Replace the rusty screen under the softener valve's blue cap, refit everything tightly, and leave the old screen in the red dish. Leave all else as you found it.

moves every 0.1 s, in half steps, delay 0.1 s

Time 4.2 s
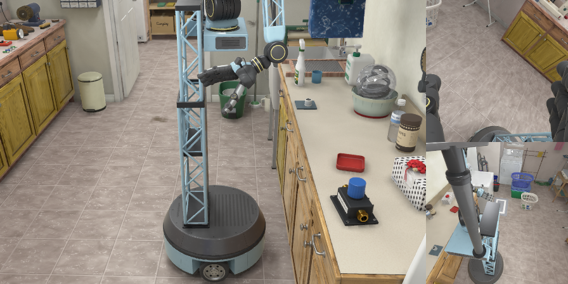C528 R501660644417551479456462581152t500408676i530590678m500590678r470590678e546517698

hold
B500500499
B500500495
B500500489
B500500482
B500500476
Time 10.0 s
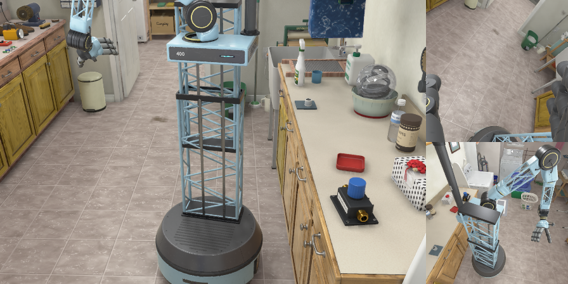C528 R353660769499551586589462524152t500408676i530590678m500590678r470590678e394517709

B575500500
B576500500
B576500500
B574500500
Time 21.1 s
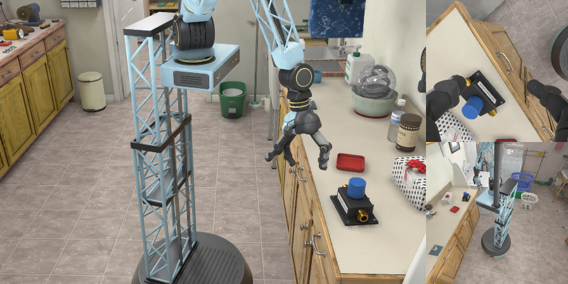C528 R578684554516598486423522560086t500444676i530623659m500553678r470623659e512518574

R600532539513486505500
R597534538511486506500
R597538538510488508500
R597538538508488509500
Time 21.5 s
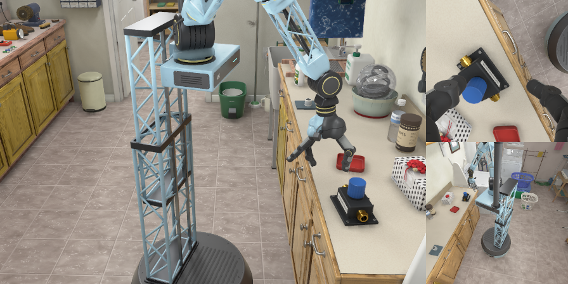C528 R598691562513599496417513554086t500444676i530623659m500553678r470623659e520533564

R593538537506488509500
R584538534502488510500
R573536530500490510500
R564532526498494509500
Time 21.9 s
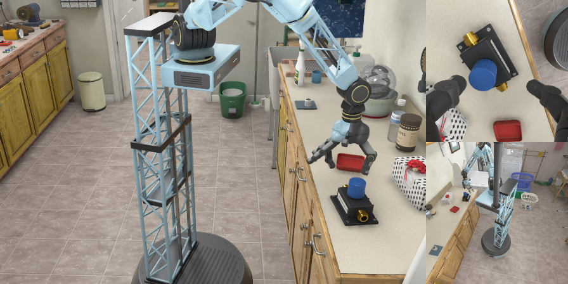C528 R616698569505600501412504547086t500444676i530623659m500553678r470623659e535547562

R553526520499496506500
R542520514499496504500
R529514511498496502500
hold
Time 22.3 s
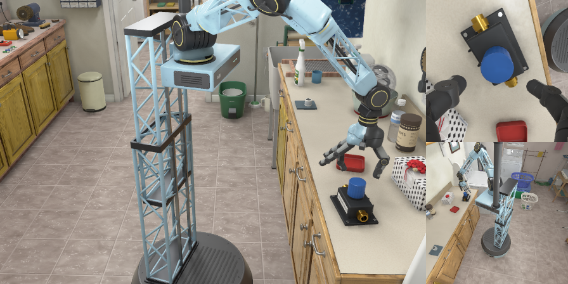C528 R626703573500600500410500544086t500444676i530623659m500553678r470623659e545554564

hold
R498498498500500500500
hold
hold
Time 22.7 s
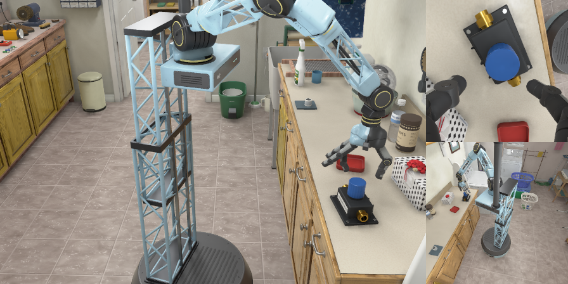C528 R627704573500600500410500543086t500444676i530623659m500553678r470623659e545554564

R489498486t500501500i500502498m500499500r500502498
R478498474t500502500m500497500
R476506470t500508500i500499500m500487499r500499500
R484518479t500503500i500502498m500498500r500502498
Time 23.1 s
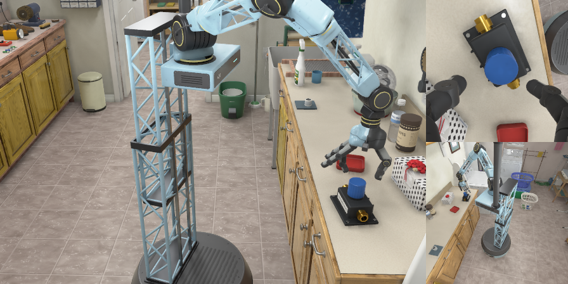C528 R625704570500600500410500543083t500445676i530622659m500551678r470622659e542554562

R492526489t500501500i500505496r500505496
R497526496i500503497r500503497
Ri500504496r500504496
R500506500
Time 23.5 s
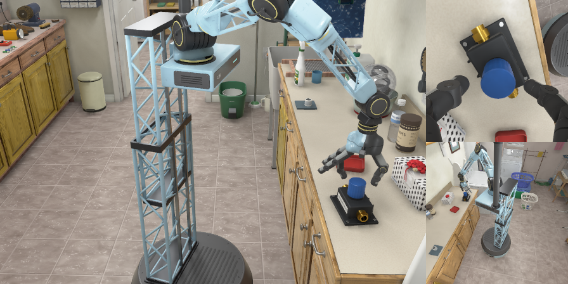C528 R623708568500600500410500543079t500448676i530623659m500550678r470623659e543557561

hold
hold
R500502502500538500500t500501500m500499500
R501504504500576500500t500505500i500498502m500492500r500498502
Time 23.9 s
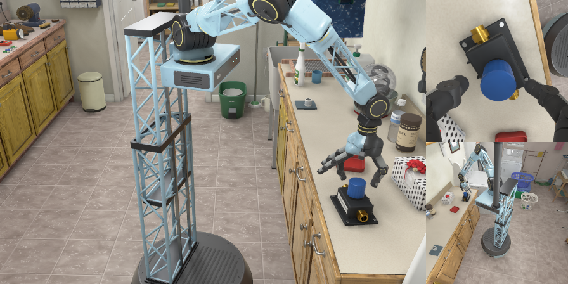C528 R623709568500600500413500550079t500448676i530625656m500550678r470625656e543557561

R501504504500598502500t500502500i500500501m500498500r500500501
R501504504498600502500t500506499i500498502m500491499r500498502
R500506502498602500500t500500499i500500499m500502500r500500499
R499506504498602500500t500499500
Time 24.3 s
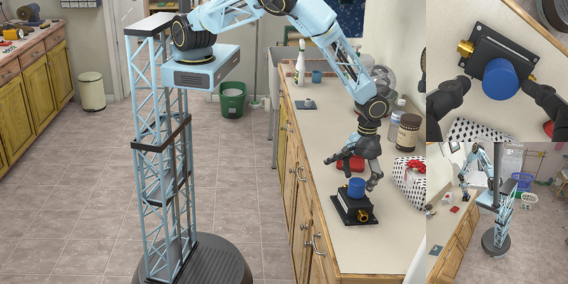C528 R623710569500600500466500594068t500452675i530622659m500543678r470622659e550552569

R501504504500604500500i500504496r500504496
R501504504500604502500i500505496r500505496
R500506502500606502500
R500506502498606500500
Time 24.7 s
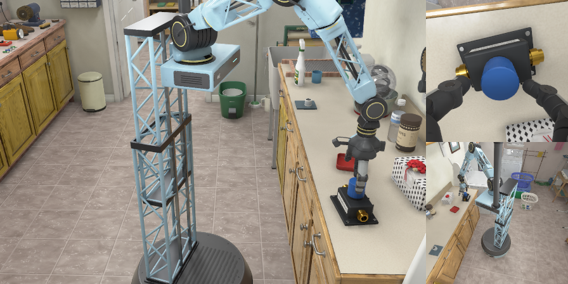C528 R623711569500600500538500593074t500450676i530624658m500547678r470624658e557548577

R499506504498602500500i500501499r500501499
R499504504500594500500
R500504502500582500500
R500504500500570502500e516498519
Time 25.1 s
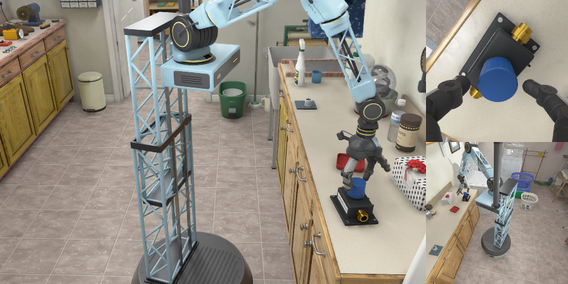C528 R623712570500600500587500549074t500450676i530625657m500547678r470625657e563546585

R500502502500552502500
R500502502500528500500
R500500500
hold
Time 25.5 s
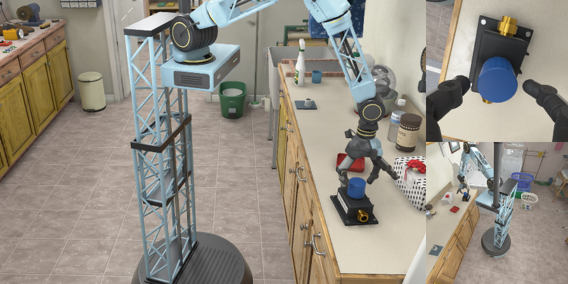C528 R624713570500600500596500527074t500450676i530625657m500547678r470625657e565545587

hold
R498508500t500503500m500497500
R498516502500498500500t500505500m500495500
R500520502t500505500
R502514502t500505500m500495500
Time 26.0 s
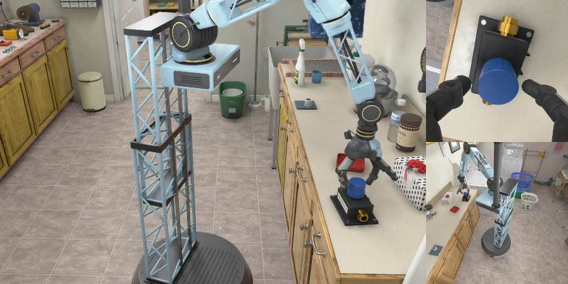C528 R623715570500600500596500528069t500453676i530625657m500544678r470625657e566547586

R500508500t500505500m500495500
Rt500505500m500495500
Rt500505500m500495500
Rt500505500m500495500
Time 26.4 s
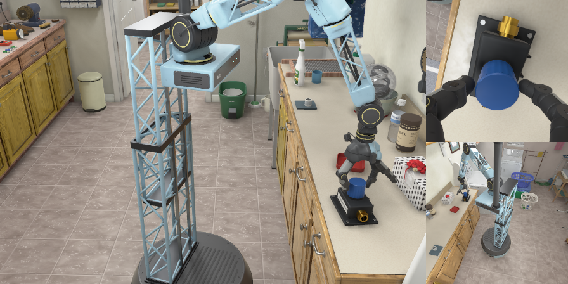C528 R624716570500600500596500528058t500458676i530625657m500539678r470625657e566548586

Rt500505500m500495500
Rt500505500m500500499
Rt500505499i500499500m500492498r500499500
Rt500515496i500496503m500475493r500496503
Rt500526492i500493506m500459485r500493506
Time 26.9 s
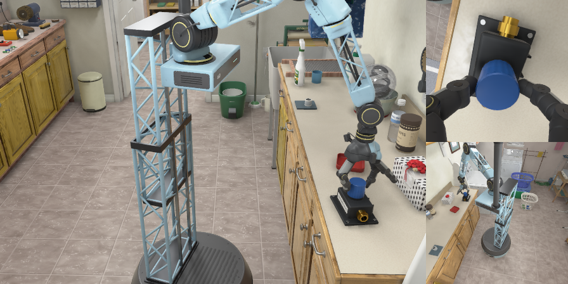C528 R624716570500600500596500528052t500462676i530623658m500537678r470623658e566548586

Rt500529490i500492506m500455482r500492506
Rt500530490i500492506m500455481r500492506
Ri500492506r500492506
Ri500492505r500492505
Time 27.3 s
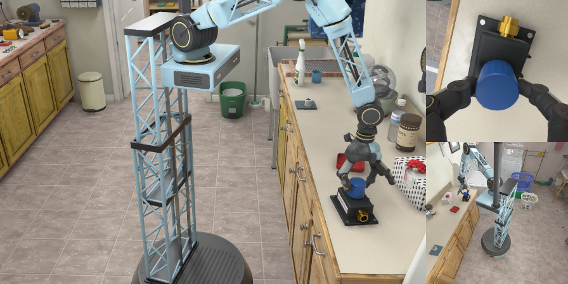C528 R624716570500600500596500528049t500463675i530615665m500535678r470615665e566548586

Ri500492505r500492505
Ri500492505r500492505
Ri500492505r500492505
Ri500492505r500492505
